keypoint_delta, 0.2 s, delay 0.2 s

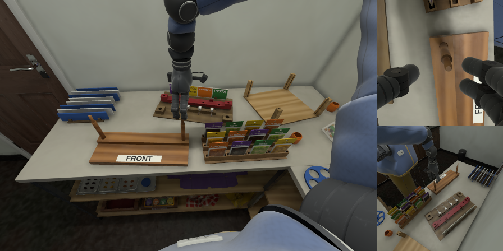R -23 416 473, -1 100 -2, -18 -2 -98, 52, tips 0 -38 177, 15 36 178, -15 37 178. Base. Camera 635, 0 73 68, 100 0 0

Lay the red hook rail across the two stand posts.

R514505568500499506499500497t500500500i500500500m500500500 B500500500
